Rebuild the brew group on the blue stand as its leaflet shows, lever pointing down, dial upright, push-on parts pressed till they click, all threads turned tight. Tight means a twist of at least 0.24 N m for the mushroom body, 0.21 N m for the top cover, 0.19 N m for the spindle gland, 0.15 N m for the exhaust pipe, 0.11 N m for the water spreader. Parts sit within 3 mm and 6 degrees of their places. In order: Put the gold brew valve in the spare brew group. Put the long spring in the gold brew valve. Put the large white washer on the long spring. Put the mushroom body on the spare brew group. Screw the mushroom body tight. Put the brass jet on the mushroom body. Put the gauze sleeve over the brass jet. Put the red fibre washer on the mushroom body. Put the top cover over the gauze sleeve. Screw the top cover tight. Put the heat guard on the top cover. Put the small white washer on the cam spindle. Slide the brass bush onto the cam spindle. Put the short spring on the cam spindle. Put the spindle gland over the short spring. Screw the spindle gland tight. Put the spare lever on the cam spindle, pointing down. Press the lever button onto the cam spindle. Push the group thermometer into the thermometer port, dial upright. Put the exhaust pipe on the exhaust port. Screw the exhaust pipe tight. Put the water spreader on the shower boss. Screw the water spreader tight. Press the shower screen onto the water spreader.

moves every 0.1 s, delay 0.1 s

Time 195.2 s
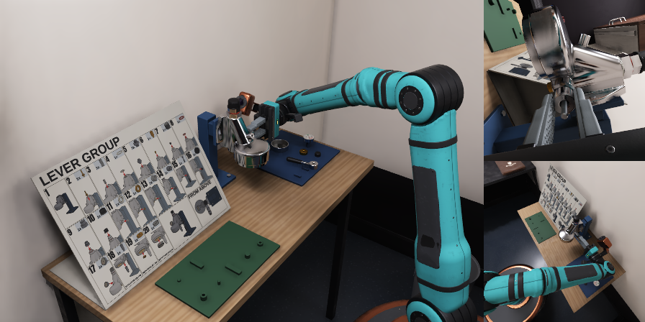C533 R506689566440500420482403514024

R500499498473500463500
R500499498483500477510
R500499498492500489506
R500499498497500496500
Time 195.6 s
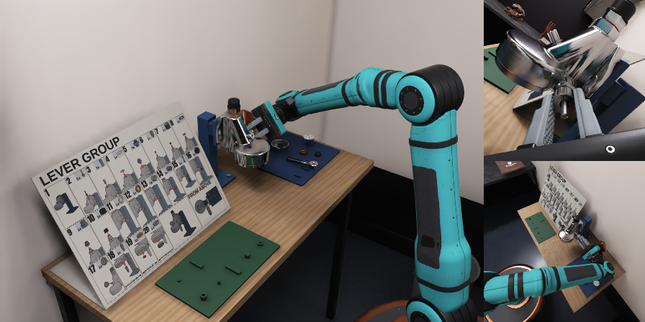C533 R506689566439500421448425540025

hold
R501499500506500508500
R501498500519500525500
R500498500531500541500
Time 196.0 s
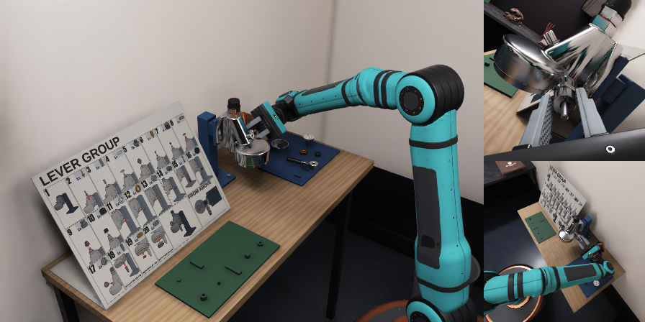C533 R506689566439500421448424540030

R500498499538500550500
R500499499540500553500
R501499499541500554500
R501499499541500555500
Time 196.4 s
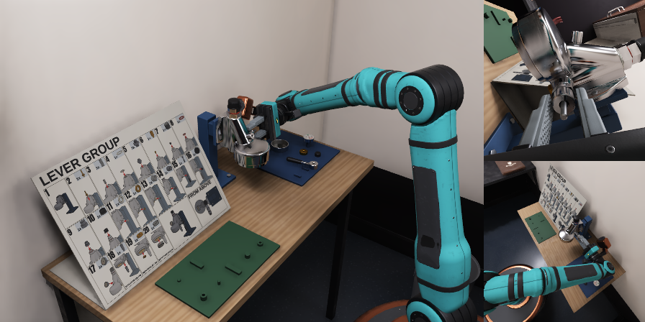C533 R506689566440500420493400505030

R501498499541500555500
R501498500540500555500
R501498500540500554500
R501499500541500554500
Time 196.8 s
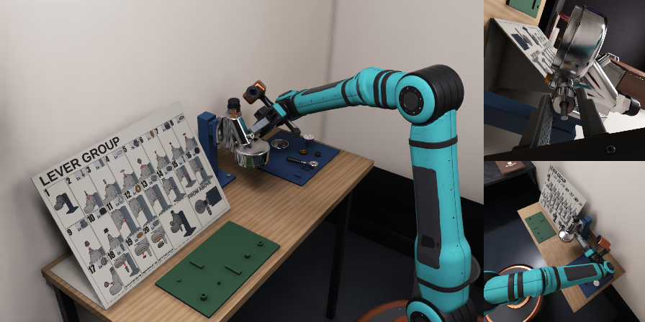C533 R506689566440499420559433456030

R501499499541500554500
R501499499540500553500
R501499499533499544500
R501499499524499531471
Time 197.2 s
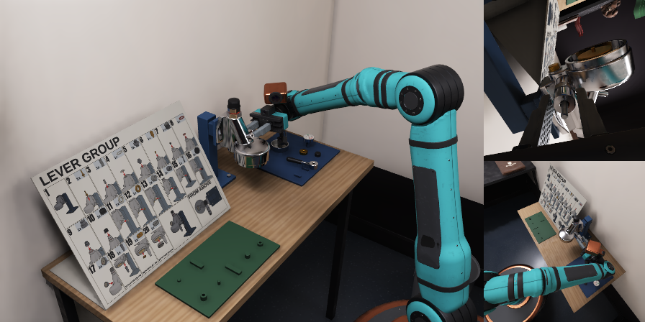C533 R506689566440500420580506440030

R501499499514500518500
R500499499506500508500
hold
R500499499499500499500
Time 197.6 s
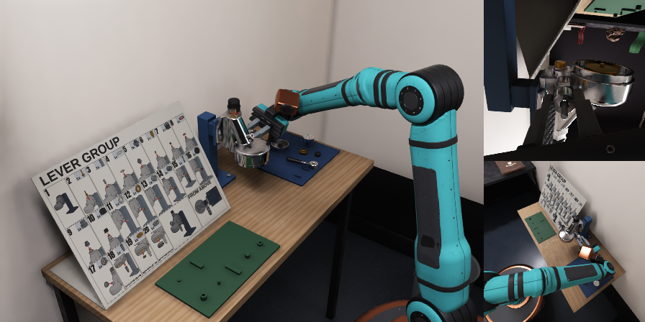C533 R506689566440500420576533443024

R500499499489500485500
R500499499476500468500
R500499499466500454500
R500499499461500448500
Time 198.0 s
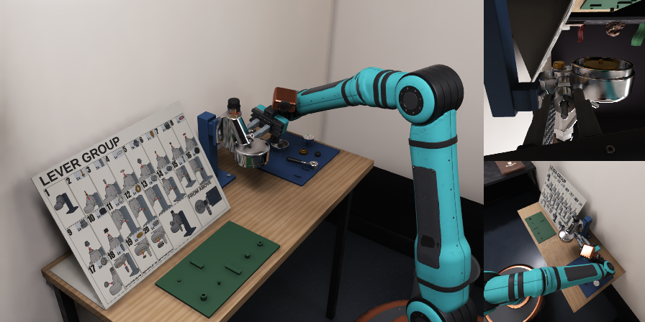C533 R506689566440500420580505440024

R500499499460500446500
R500499499460500446500
R500499499460500446500
R500499499459499446500
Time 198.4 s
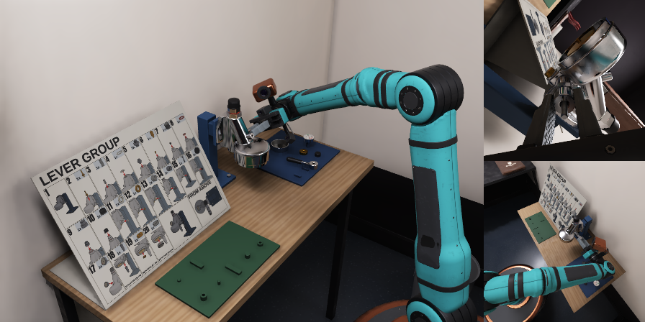C533 R506689566440500420559432456024

R500499499459499446500
R500499499459499446500
R500499499460500446500
R500499499460500446500
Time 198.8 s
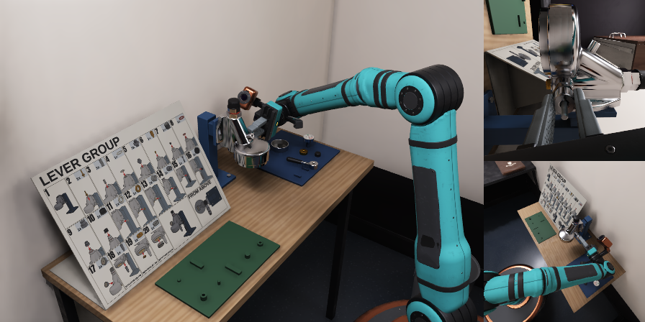C533 R506689566440499420502400499024

R500499499462500450500
R500499499471500461500
R500499499481500474510
R500499499490500486506
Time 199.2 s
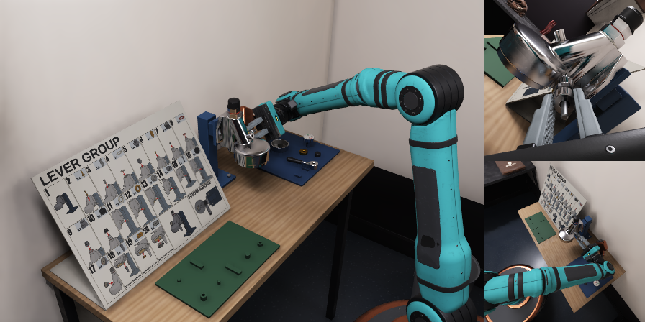C533 R506689566439500421454419536024

hold
hold
R501498499504500506500
R501498499516500522500
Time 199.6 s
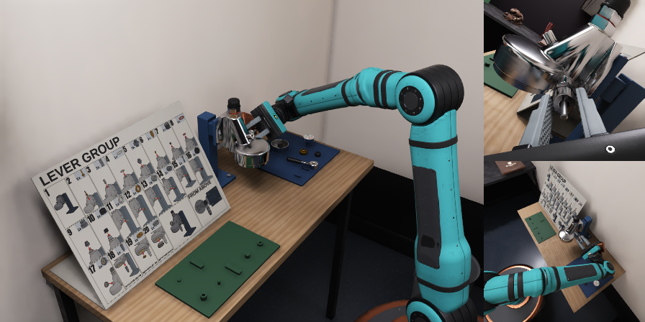C533 R506689566439500421444429543030

R501499499529500538500
R501499499537500549500
R500499499540500553500
R500498500541500554500
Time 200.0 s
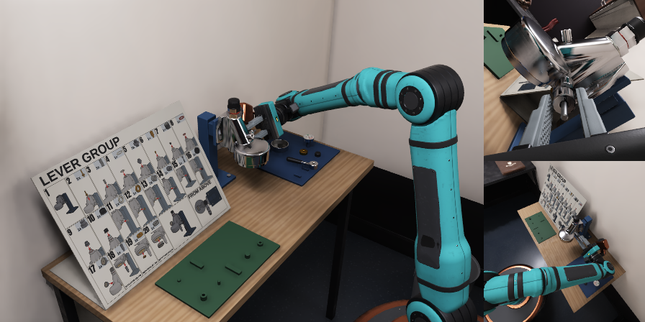C533 R506689566440500420482403514030

R500498500541500555500
R501498499541500555500
R501499499541500554500
R501499499541500554500
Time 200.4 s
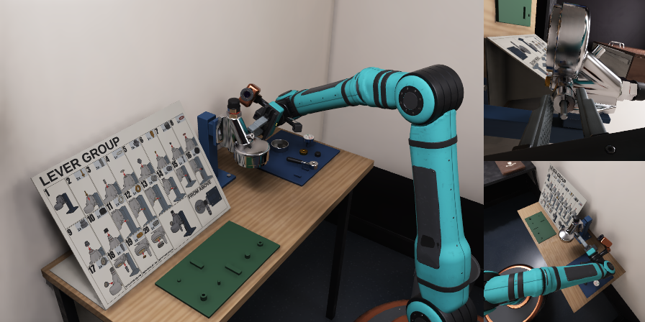C533 R506689566440500420545417467030

R501499499540500554500
R501499499540499554500
R501499499540499554500
R501499499535500547500
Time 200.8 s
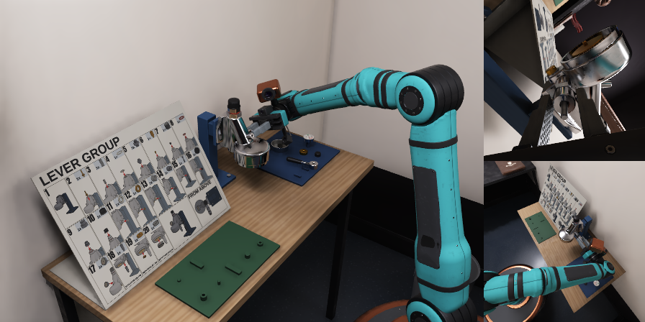C533 R506689566440500420577473442030

R501499499526500535471
R501499499516500520500
hold
hold
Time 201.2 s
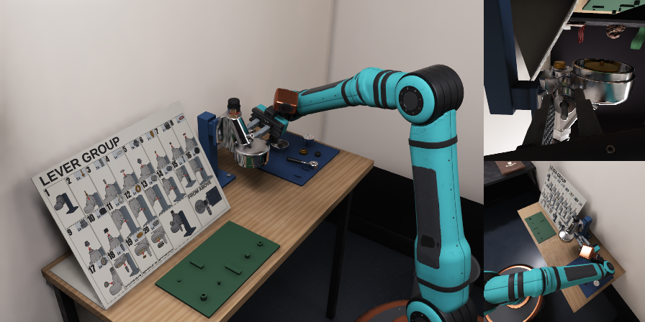C533 R506689566440500420576529443024

hold
R500498499492500489500
R500498499479500472500
R500498499467500456500
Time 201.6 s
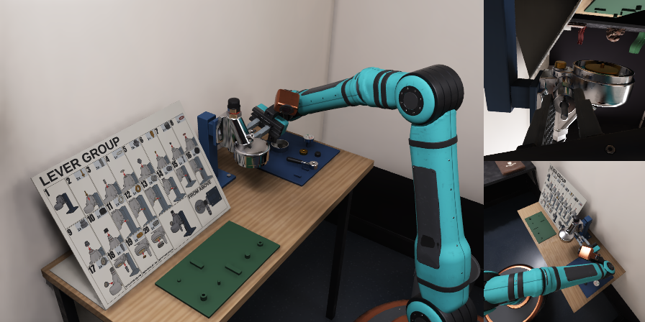C533 R506689566440500420576529442024

R500498499461500449500
R500499499460500447500
R500499499460499446500
R500499499459499446500
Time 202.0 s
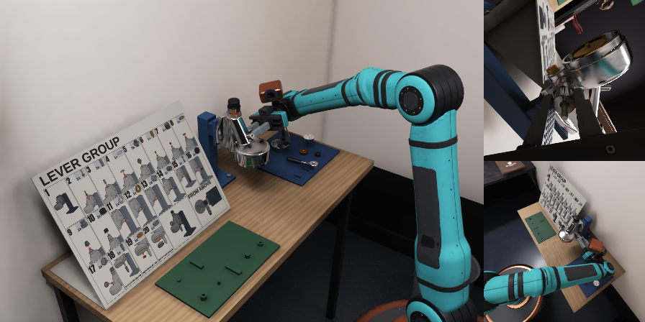C533 R506689566440500420570452447024

R500499499459500446500
R500499499459500446500
R500499499459500446500
R500499499459500446500
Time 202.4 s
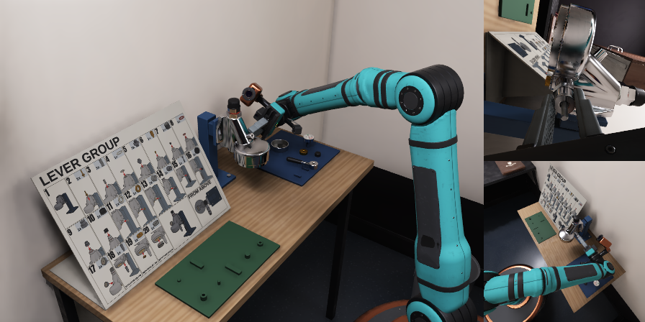C533 R506689566440500420521403485024

R500499499459500446500
R500499499461500448500
R500499499469500458500
R500499499479500471500
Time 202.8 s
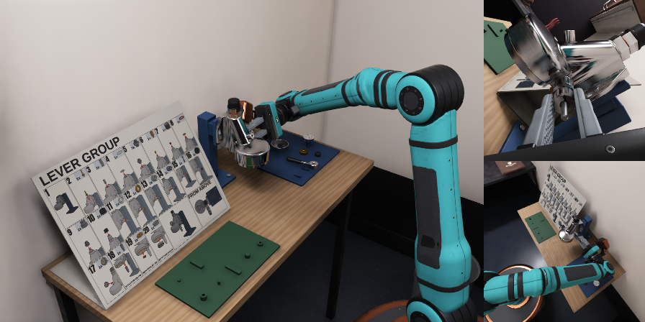C533 R506689566439500420460414531024

R500499499489500485500
hold
hold
hold
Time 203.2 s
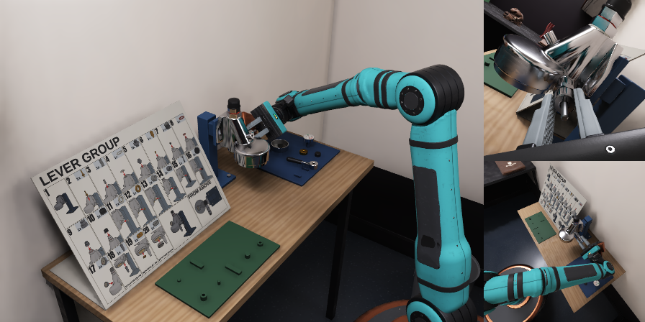C533 R506689566439500421445428542024

hold
hold
hold
hold
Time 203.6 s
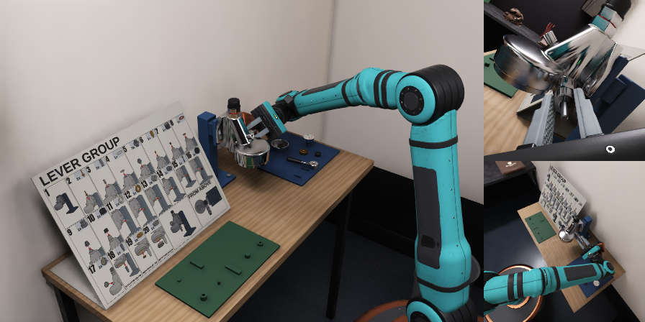C533 R506689566439500421445428542024

hold
hold
hold
hold
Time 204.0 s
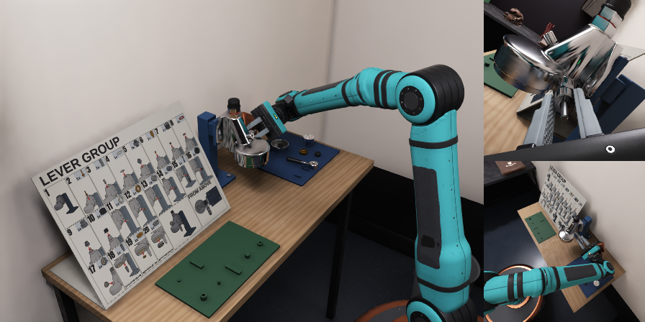C533 R506689566439500421445428542024

hold
hold
hold
hold
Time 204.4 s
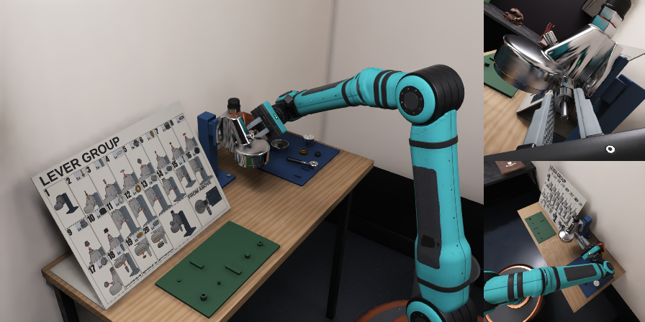C533 R506689566439500421445428542024

hold
hold
hold
R500499499500500500510
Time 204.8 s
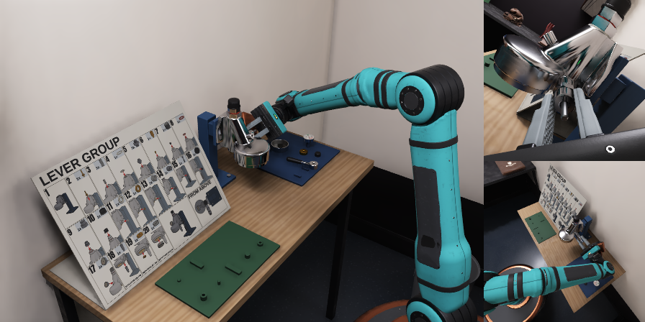C533 R506689566439500421445428542024

R500499499500500500506
R501499499501500502500
R501499500512500516500
R501498500525500533500
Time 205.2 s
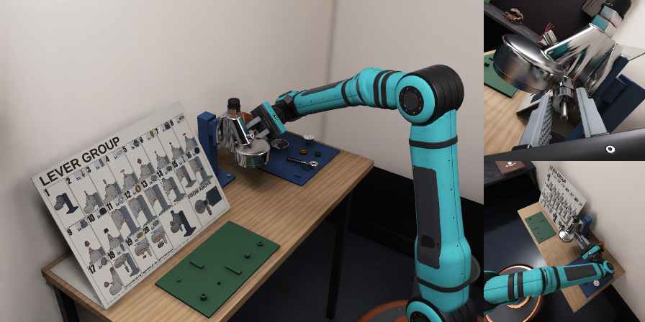C533 R506689566439499421446427542030

R500498500536500547500
R500498499540500552500
R501499499541500554500
R501499499541500554500
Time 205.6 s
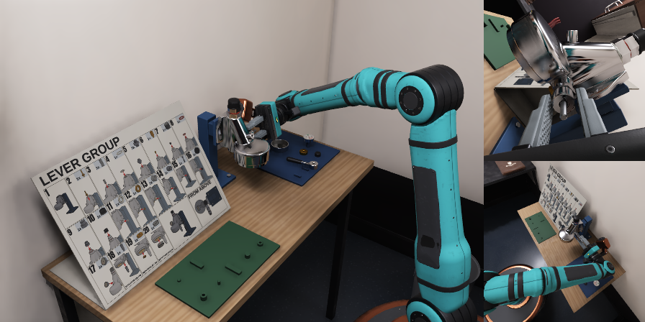C533 R505689566440500420494400505030

R501499499540500555500
R501498499540500555500
R501499499540500554500
R501499499541500554500
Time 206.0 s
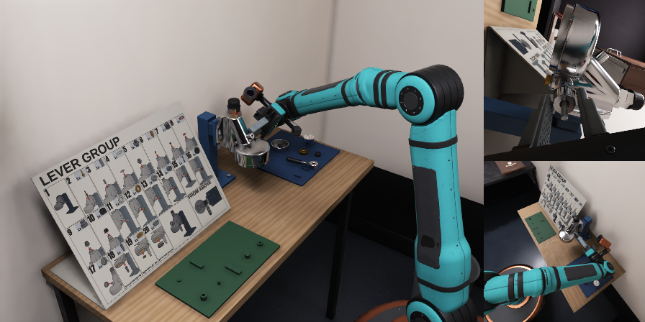C533 R506689566440499420553426460030

R501499499541500554500
R500499499541500554500
R500498499537499549500
R501498499529499538500
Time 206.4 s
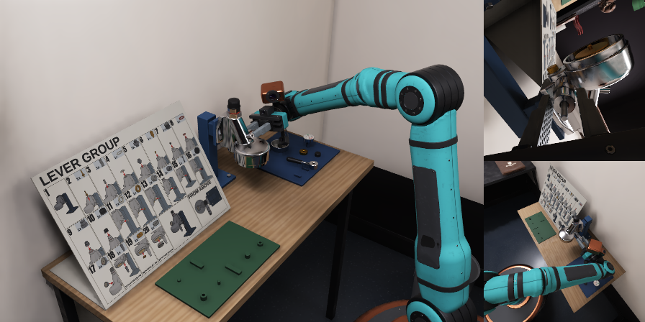C533 R506689566440500420579487440030

R501499499519499525470
hold
hold
hold
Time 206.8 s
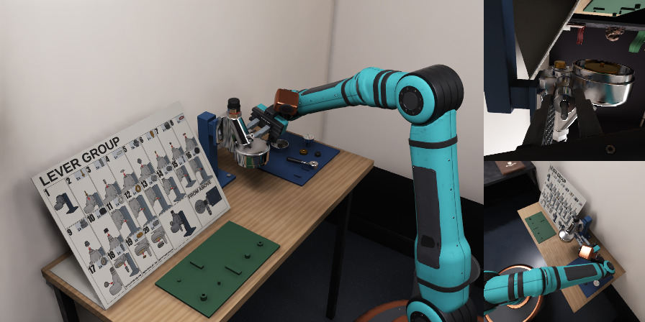C533 R506689566440500420576532443024

R500499499495500494500
R500499499483500477500
R500499500470500460500
R500499500462500450500
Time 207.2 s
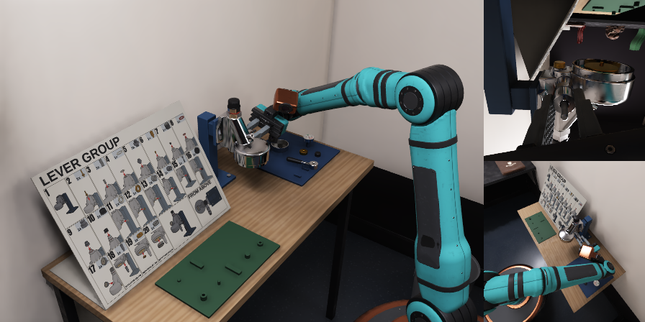C533 R506689566440500420578522442024

R500499499460500447500
R500499499460500446500
R500499499460500446500
R500499499460500446500
